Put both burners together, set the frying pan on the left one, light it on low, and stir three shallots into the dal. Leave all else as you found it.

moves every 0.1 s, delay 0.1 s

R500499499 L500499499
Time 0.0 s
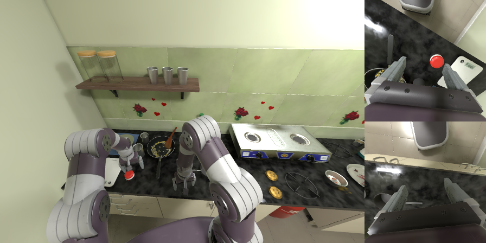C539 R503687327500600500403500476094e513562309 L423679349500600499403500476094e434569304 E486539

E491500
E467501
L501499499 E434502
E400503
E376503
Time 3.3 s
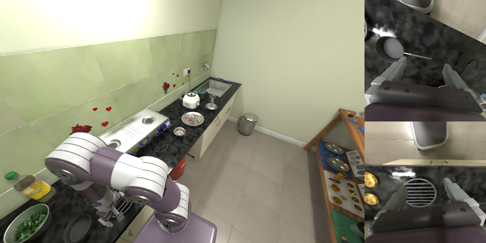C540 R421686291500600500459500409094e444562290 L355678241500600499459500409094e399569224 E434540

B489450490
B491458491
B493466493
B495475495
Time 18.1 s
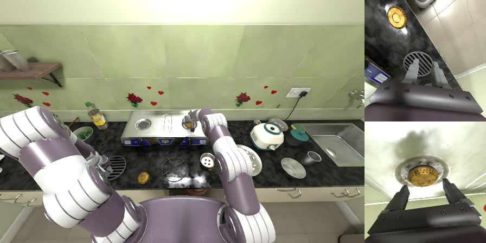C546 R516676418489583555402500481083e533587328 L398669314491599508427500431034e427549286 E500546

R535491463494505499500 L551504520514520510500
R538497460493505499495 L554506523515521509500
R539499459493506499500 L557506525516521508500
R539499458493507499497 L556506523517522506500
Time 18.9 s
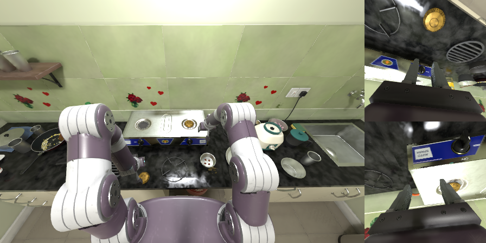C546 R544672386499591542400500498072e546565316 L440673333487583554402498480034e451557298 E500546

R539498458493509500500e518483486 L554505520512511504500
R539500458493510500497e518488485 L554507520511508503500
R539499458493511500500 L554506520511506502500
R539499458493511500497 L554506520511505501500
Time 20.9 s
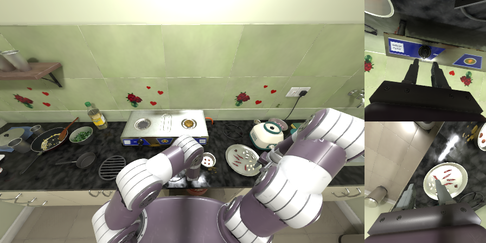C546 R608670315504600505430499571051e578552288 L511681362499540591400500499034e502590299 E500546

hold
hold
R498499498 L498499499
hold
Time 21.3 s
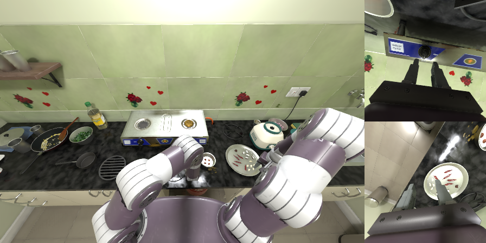C546 R608670315504600505430500571051e578552288 L511681362499540591400500499034e502590299 E500546

L498499499
R498499499
hold
hold
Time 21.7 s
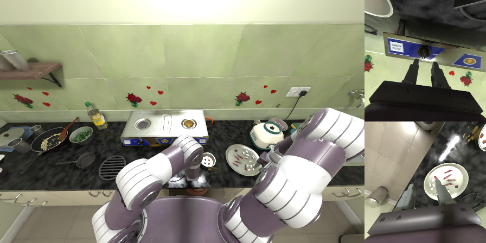C546 R607670315504600504430500571051e578552288 L511681362499540591400500499034e502590299 E500546

L500505507501500500497
L500510515501500500493
L500513521
L501512522
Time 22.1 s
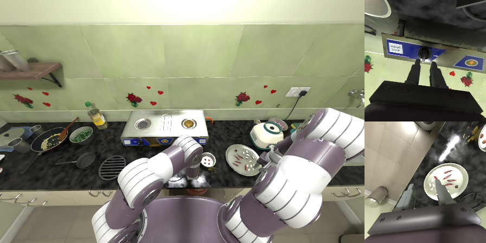C546 R607670315504600505430500571051e578552288 L511684366499540592400500499027e502594303 E500546

L500511519
L500508515
L499505512
L499504509
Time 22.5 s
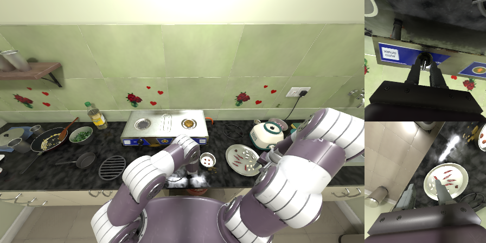C546 R607670315504600505430500571051e578552287 L512688374499540592400500499027e500599307 E500546

L499502505
L499500501
hold
L499499499500500500473
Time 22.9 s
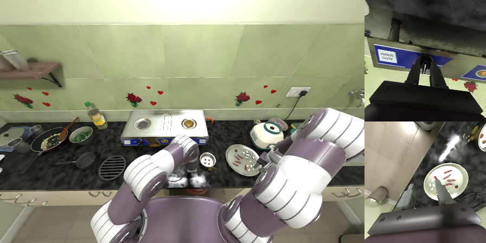C546 R607670315504600505430500571051e578552287 L512689376499540592400500499027e500600308 E500546

L499499499
hold
hold
hold
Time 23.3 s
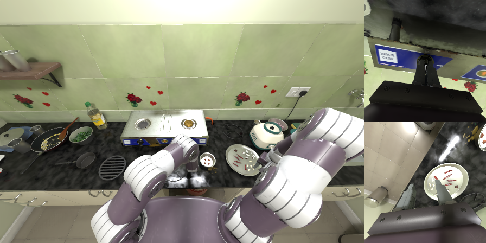C546 R607670315504600505430500571051e578552288 L512689376499540592400500499008e500600308 E500546

hold
L499499499500496489500
L499499499500491477500
L499499499500486466500
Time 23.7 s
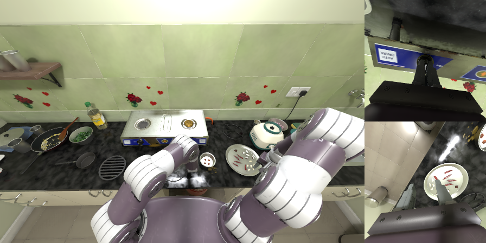C546 R607670315504600505430500571051e578552288 L512689376499540592401510494008e500600308 E500546

L498499499500483459500
L498499499501481454500
L498499499501480452500
L498500499501481452500
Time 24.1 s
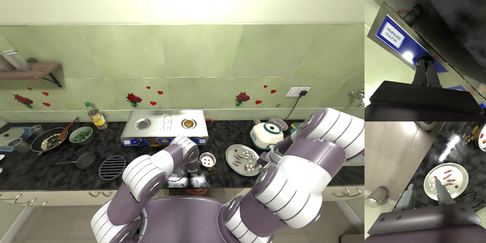C546 R607670315504600505430500571051e578552288 L512689376498540592428563471008e499601307 E500546

L498500499501482454500
L498500499501484460500
L497500499501488468500
L497500499501493481500
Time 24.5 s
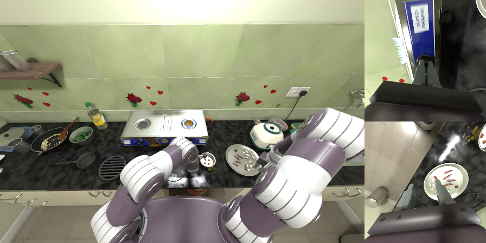C546 R607670315504600505430500571051e578552288 L512689377498540592485591460008e498601306 E500546

hold
hold
hold
L497500498501506513500
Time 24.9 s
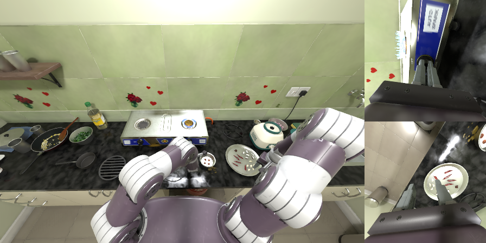C546 R607670315504600505430500571051e578552288 L512689377498540592497592460008e497601306 E500546

L497500498500512526500
L497500498500517538500
L497500499500520545500
L498500499500521549500
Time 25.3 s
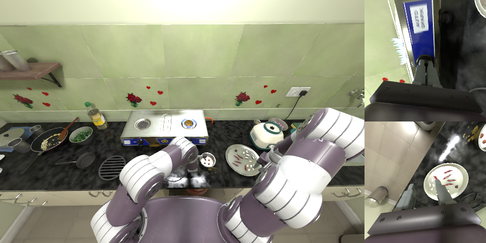C546 R607670315504600504430500571051e578552287 L512689376499540591455582463008e498600306 E500546

L498500499501521549500
L498500499501520546500
L498499499501518542500
L498499499501515534500
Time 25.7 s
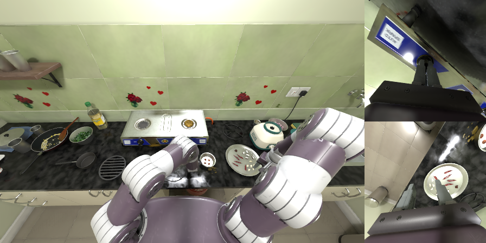C546 R607670315504600505430500571051e578552288 L512689376499541591407533484008e499600307 E500546

L498499499501511526500
L498499499501508518500
L498499499501505512518
L499499499501503506500
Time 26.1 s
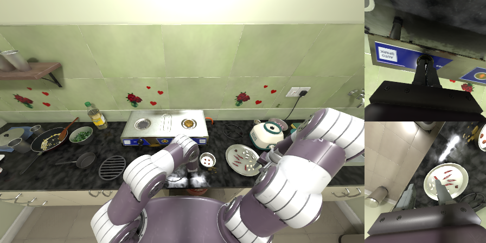C546 R607670315504600505430500571051e578552288 L512689376499540591400500498008e500600308 E500546

L499499499
hold
hold
hold
